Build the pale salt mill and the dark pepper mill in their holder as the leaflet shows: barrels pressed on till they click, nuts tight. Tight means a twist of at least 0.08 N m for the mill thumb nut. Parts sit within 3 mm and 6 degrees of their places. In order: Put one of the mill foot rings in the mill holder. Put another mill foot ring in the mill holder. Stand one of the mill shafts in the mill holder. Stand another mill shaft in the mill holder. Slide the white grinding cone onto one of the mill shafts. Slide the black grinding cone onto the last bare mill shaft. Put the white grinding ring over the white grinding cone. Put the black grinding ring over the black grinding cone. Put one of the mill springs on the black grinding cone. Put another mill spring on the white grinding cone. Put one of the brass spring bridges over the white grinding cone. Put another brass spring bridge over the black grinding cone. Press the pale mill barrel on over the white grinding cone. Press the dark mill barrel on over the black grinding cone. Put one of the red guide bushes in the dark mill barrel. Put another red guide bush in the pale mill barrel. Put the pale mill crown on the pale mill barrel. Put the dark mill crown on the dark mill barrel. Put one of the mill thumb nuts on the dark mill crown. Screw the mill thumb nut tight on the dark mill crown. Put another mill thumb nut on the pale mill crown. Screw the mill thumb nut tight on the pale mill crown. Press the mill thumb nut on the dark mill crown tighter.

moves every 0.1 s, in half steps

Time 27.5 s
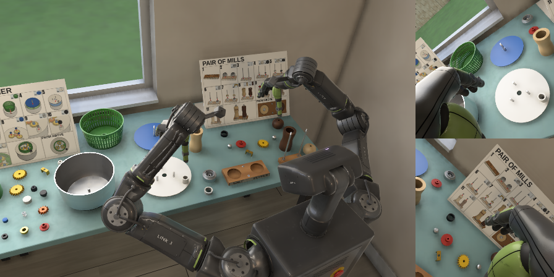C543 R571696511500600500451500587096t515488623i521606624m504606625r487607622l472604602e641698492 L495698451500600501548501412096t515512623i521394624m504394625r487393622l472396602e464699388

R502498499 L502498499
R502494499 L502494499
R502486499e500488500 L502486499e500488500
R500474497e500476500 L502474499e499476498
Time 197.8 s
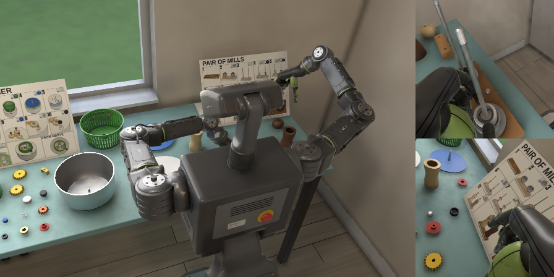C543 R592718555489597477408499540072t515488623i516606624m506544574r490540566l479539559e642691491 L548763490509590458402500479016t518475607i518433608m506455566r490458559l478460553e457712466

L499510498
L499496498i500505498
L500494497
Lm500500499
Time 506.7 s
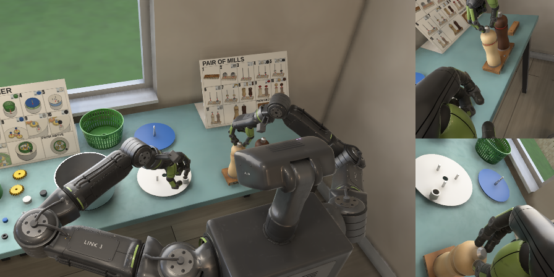C543 R547726490501600500410501543016t513531624i524562625m506563625r491540560l478539554e632712458 L501718433536592485461500408014t518474607i517432608m506456574r490460566l478461559e425684360

R500498500500388503500t502503501i500497501m501496501r499501506l501500506
R500496500500388503500t501505500
R499496498501396502500t501506500i499494500m501495500
R499498498501434502500t500501500i499493500m500499500l500500501
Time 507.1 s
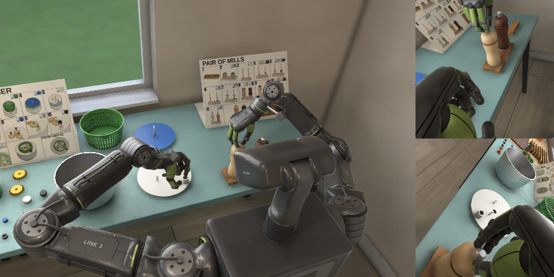C543 R547726490499600500409499458012t515533625i524560626m507560626r490540566l479539560e622710461 L501718433536592484461500408014t518474607i517432608m506456574r490460566l478461559e425684360

R502498499500476500500t500505499i499497499m500497499
Rt501513496i499494497m499494497r500500498l500500498
Rt501516495m499493497r500500497
Rl501500497
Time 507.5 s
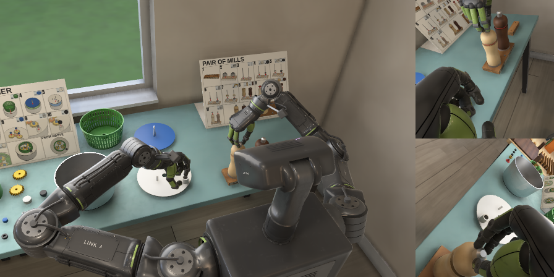C543 R547726490500600499411499454010t515534625i524558625m506560626r490540564l479539558e619709462 L501718433536592485461500408014t518474607i517432608m506456574r490460566l478461559e425684360

Ri499493498m500492497r500500497
Rr500500497l501501497
hold
R500498497r500500497l500500498
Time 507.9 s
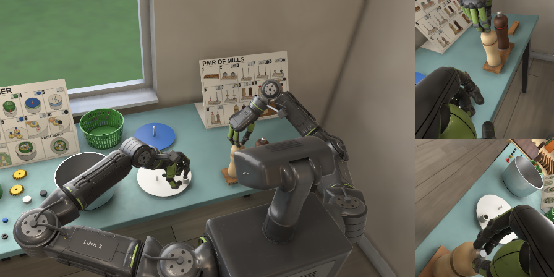C543 R547726490500600499411499454010t515534625i524558626m506559626r490540561l479540555e619709462 L501718433536592485461500408014t518474607i517432608m506456574r490460566l478461559e425684360

R500502497l500500498
R500506497500508500500r500501497l500500498
R502506499502546499500
R502506499502588499500t501516494m499492496r500501498l500501498
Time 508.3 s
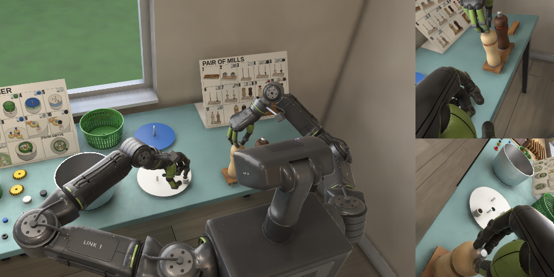C543 R547726490500600500403500476009t515535624i525558625m506559626r490541558l479540553e622710461 L500718433536592485461500408014t518474607i517432608m506456574r490460566l478461559e425684360

R503506497500608500500t502518494i498492497m499491496r500501498
R503504497498610501500t502519493i498491497m499490495
R500504497501606502500r500501499l500501499
R500506497501606502500r500501499
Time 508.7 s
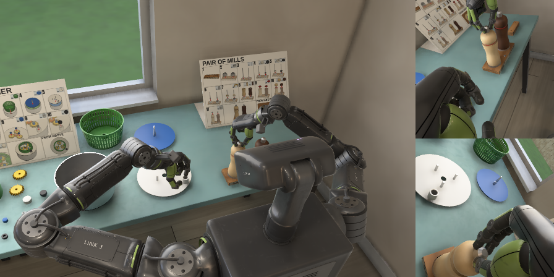C543 R547727490500600500415500553007t515536624i525557625m505559625r490542556l478541551e633712457 L501718433536592485461500408014t518474607i517432608m506456574r490460566l478461559e425684360

R500506497500610500500
R499504498500610500500t502515495i498493498m500492497
R499502498500576500500t501506498i499497499m500496499
R500500497500530500500t500499500i500501500m500501500
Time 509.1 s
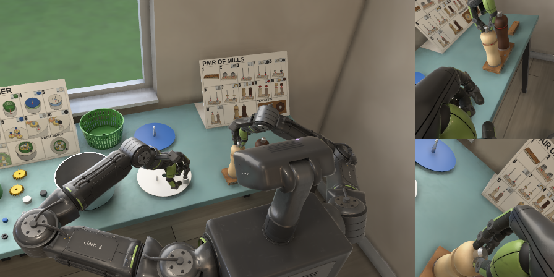C543 R547727490499600500463500593009t515535624i525557626m505559626r490543556l478542551e626712460 L500718433536592485461500408014t518474607i517432608m506456574r490460566l478461559e425684360

R503498497t500497500i500503500m500503500
R503494497500498500500t500496500i500505500m500505500
R503492497500464500500
R502494499500418500500t500498500m500502500
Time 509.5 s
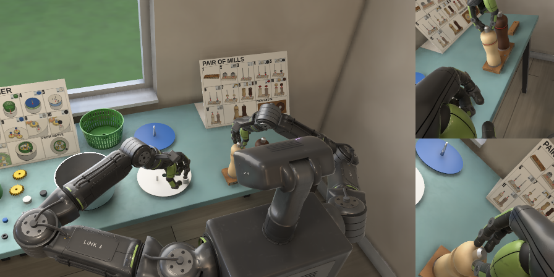C543 R547726490500600499447500585017t515531624i525562626m505564626r490543556l478542551e627712459 L500718433536592485461500408014t518474607i517432608m506456574r490460566l478461559e425684360

R504498499500394500500i500502500r500498504l500499501
R504498499500388500500m501500500r500499504l501498505
R503496500501388502500t500499500i499501500r500498507l500499504
R498496501500388503500t500503501i499495500m501496500r500499508l501498507
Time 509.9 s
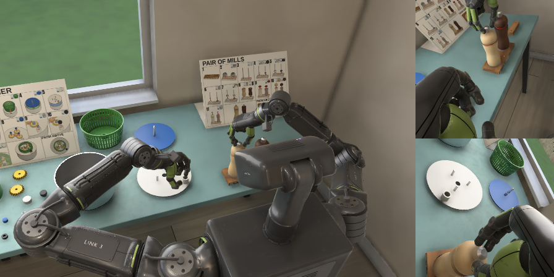C543 R547726490500600500402500517018t515530624i524564626m506564626r490540561l478540555e632711458 L501718433536592485461500408014t518474607i517432608m506456574r490460566l478461559e425684360

R500496500498388501500t500504501i499494500m500495500
R500496500501392502500t500505500i500494500m500494500
R500498497501426502500t500502500i500494500m500497500
R500498497500470500500t501508498i499497499m500497499r500500499
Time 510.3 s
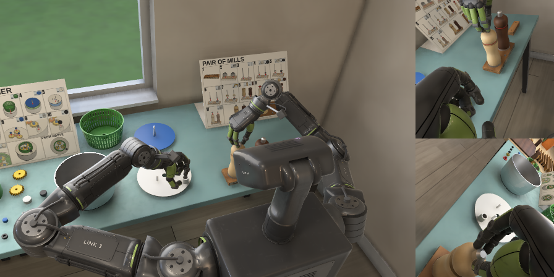C543 R547726490500600499411499455012t515532625i524558626m506560626r490540566l479539559e620709462 L500718433536592484461500408014t518474607i517432608m506456574r490460566l478461559e425684360

R503498497t502515495i498494497m500494497r500500497l500501498
Rt502520493i498494497m499492496l501500497
R502502499t501515495m499494496r500500497
R502506499500502500500t501513496r500500497l501501497
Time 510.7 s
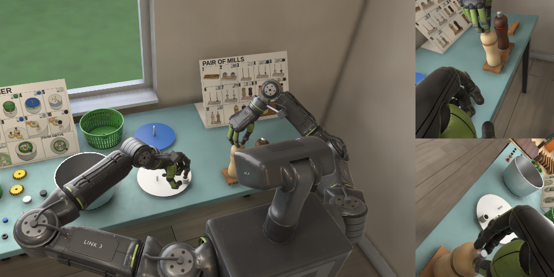C543 R547726490500600499411499455009t515535624i524558626m506560625r490540563l479539556e619709462 L501718433536592485461500408014t518474607i517432608m506456574r490460566l478461559e425684360

R502506499500538500500m500493497r500500497l500500497
R502506499502582499500t501514495i499492497m500492497r500500497
R503506497502604499500t502516494m500491497r500500497l500500498
R503506497500610500500t502518493i498492497m500490496l500501498
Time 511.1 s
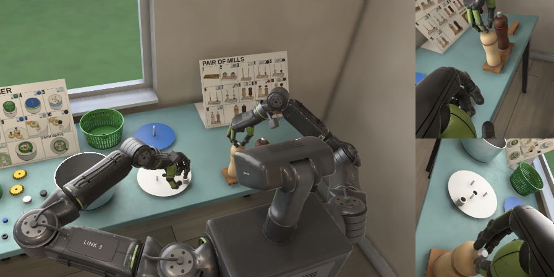C543 R547727490500600500401500512009t514535624i524557625m506560625r491540559l479539553e629712459 L501718433536592485461500408014t518474607i517432608m506456574r490460566l478461559e425684360

R502506499501610502500r500501497
R500506497501608502500
R500506497500608500500r499501498l500501499
R499506498500610500500t503517494m500491496
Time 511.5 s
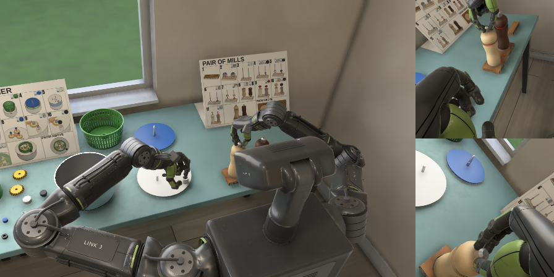C543 R547727490500600500440500580008t514535624i523557625m506560625r490541557l479541552e632712458 L501718433536592485461500408014t518474607i517432608m506456574r490460566l478461559e425684360

R500504500500584500500t501508498i500497499m500495499
R502500499500540500500t500499500i500501500m500500501r501500501l500499501
R503498497t500498500i500503500m500502500
R503494497t500497500i500504500m500504500
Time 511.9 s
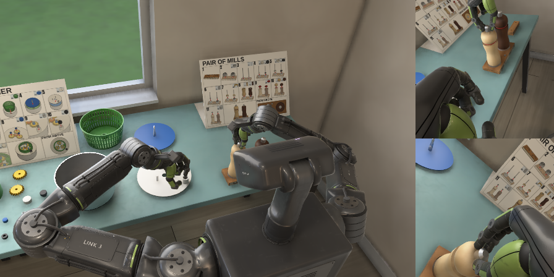C543 R547727490499600499464500593013t514533624i523559625m506562626r491541558l478540552e626711460 L500718433536592484461500408014t518474607i517432608m506456574r490460566l478461559e425684360

Ri500503500m500503499
R502494499
Rt501499500i500502500m500499500r499499502l501500502
Rt501499500i500502500m500499500r499498503l501499503
Ri500502500r499499506l500499505
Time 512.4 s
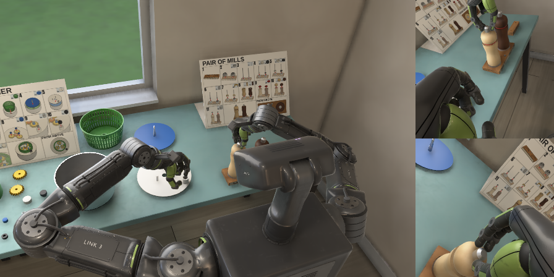C543 R547726490499600500464500593017t514531624i523562625m506564625r491540559l479540553e625711460 L501718433536592485461500408014t518474607i517432608m506456574r490460566l478461559e425684360

R502498499500472500500t500499500
R503496497500426500500t500499500
R504496499500400500500m500501500r500500502l501500502
R504498499501392502500r500500502
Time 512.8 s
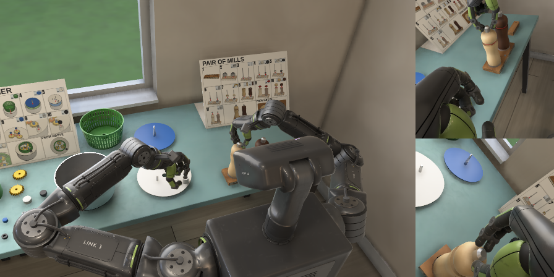C543 R547726490500600499434501575018t515530624i523563625m506563625r490540564l478539558e632711458 L500718433536592485461500408014t518474607i517432608m506456574r490460566l478461559e425684360

R503498500500392503500
R500498500498394501500r500501501
R499496498498394501500t500504500i500496500m500495500
R502498499501390502500
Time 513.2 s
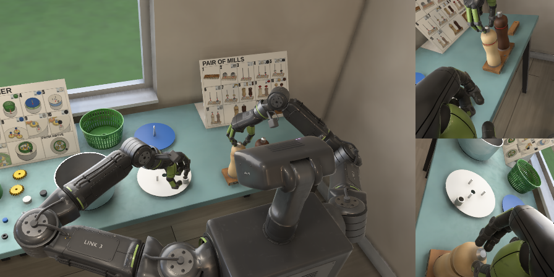C543 R547726490500600499400500495018t515530624i523563625m506564625r490540566l479539559e628711460 L501718433536592485461500408014t518474607i517432608m506456574r490460566l478461559e425684360

R502498499501408502500t500504500m500495500
R500498497500452500500t500499500i500496500m500499500
Ri500496500m500501500
Ri500498500
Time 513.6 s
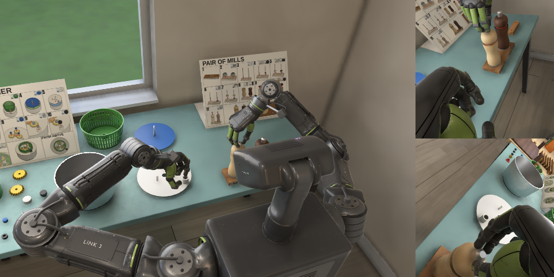C543 R547726490500600499411500454014t515531624i524558625m506560626r490540566l479539559e620709462 L500718433536592485461500408014t518474607i517432608m506456574r490460566l478461559e425684360

R502502499t501509498m500496498
R502506499t502515496i499497498m500493497r500500497l500500498
R502506499500522500500t501510498i499498499m500495499l501500497
R502506499500566500500t501509497i499496498m499495498r500500497
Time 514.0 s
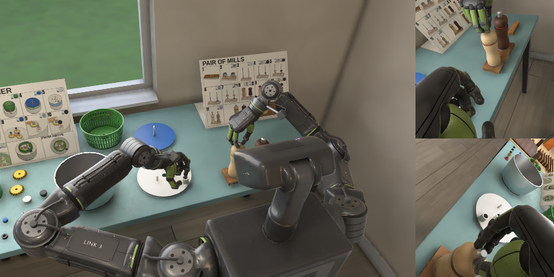C543 R547726490500600500408500460010t515534624i524559625m507560625r490540564l479539558e621710462 L500718433536592485461500408014t518474607i517432608m506456574r490460566l478461559e425684360

R502504499500598500500t501511497i499495498m499493498r500500497l501501497
R503502497501606502500t502512496i499494498r500500497
R503502497501608502500t502515495i499493498m500492497l500500498
R500502497500608500500t502516494r500500497l500500498
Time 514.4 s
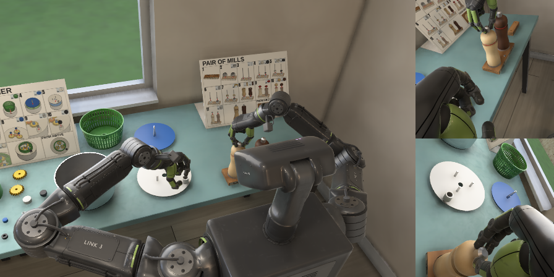C543 R547727490500600500406500534009t515535624i524558625m506559625r490540561l479540555e633712457 L501718433536592485461500408014t518474607i517432608m506456574r490460566l478461559e425684360

R499502498500608500500i498493497m500492496l500500498
R499502498500610500500r500501497l500501498
R499502498503598500500t502510497i499495498m500494498r500500499l500500499
R500498497503558500500t500502500i500499500m500499500r500500501l500500501
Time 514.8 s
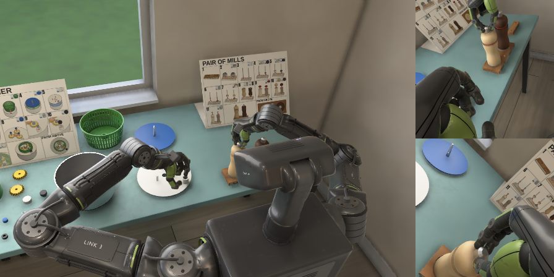C543 R547727490499600500456500590008t514535623i523558624m506559625r490540558l479540552e628711459 L501718433536592485461500408014t518474607i517432608m506456574r490460566l478461559e425684360

R503496497t500498500i501501500m500502500
R504494499t500497500i500503500m500503500
R502492499499486498500
R502492499499444498500
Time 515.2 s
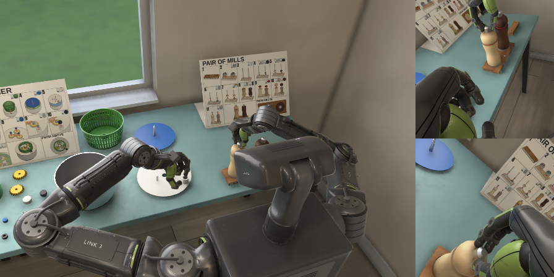C543 R547727490499600500461500592014t514532624i524561625m506562625r490540559l479540554e626711460 L501718433536592485461500408014t518474607i517432608m506456574r490460566l478461559e425684360

R502494499500408500500
R504496499500394500500i500501500m500501500r500500501l500500501
R504496499501392502500
R502496499500392503500m500501500r500500501
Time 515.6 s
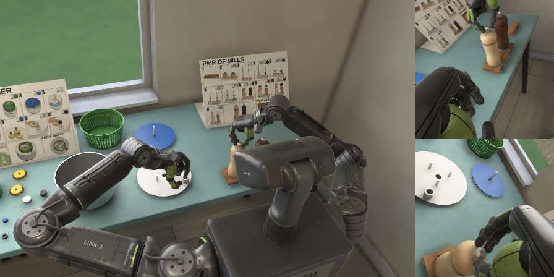C543 R547726490501600500409501541016t514532624i524562625m506563625r490540560l479540554e633711458 L501718433536592485461500408014t518474607i517432608m506456574r490460566l478461559e425684360

R500498500498392501500t501503501i500497501m500495500r500500506l500499505
R498498501498390501500m500495500
R500498500501396502500i500496501m500495500
R500496497501436502500t500501500i500499500m500499500
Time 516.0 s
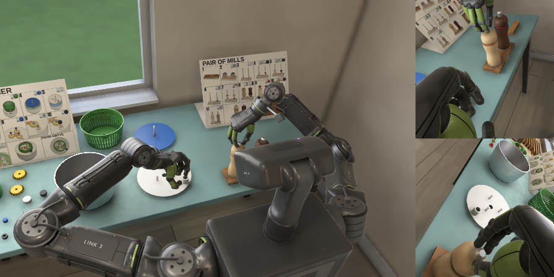C543 R547726490500600499407500463012t515532625i524560626m506559626r490540566l478539559e622709461 L501718433536592485461500408014t518474607i517432608m506456574r490460566l478461559e425684360

R500498497500478500500t500508497i499496498m500497498r500500499
R503500497500496500500t501516495i498493497m500494497r500500497l501501498
Rt501520493i498491497m500492496
Rt502518494r500500497l501501497
